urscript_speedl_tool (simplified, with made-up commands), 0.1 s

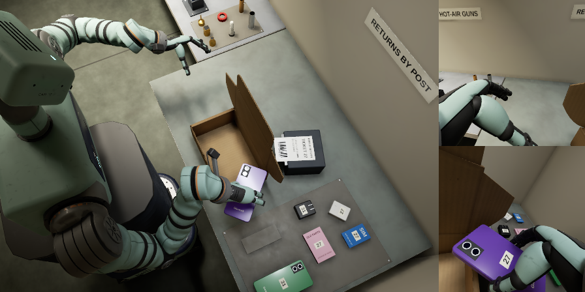R 42 894 234, 11 96 27, 93 0 -38, 67, tips 13 0 105, 18 79 106, 4 80 105. L -93 860 635, 57 71 -42, -59 0 -81, 81, tips 13 10 103, 18 -89 104, 3 -89 105. Base. Camera 1019, -3 92 38, 100 3 0

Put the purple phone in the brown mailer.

right: speedl(in_tool([0.105, -0.075, 0.034, 0.25, 0.05, -0.72]), a=5)
right: rq_move(91)
right: set_thumb([0.000, 0.000, 0.000])
right: set_index([0.000, 0.000, 0.000])
right: set_middle([0.000, 0.000, 0.000])
left: speedl(in_tool([0.000, 0.000, 0.000, 0.00, 0.00, 0.00]), a=5)
left: rq_move(0)
left: set_thumb([0.000, 0.000, 0.000])
left: set_index([0.000, 0.000, 0.000])
left: set_middle([0.000, 0.000, 0.000])
set_base([0.000, 0.000, 0.00])
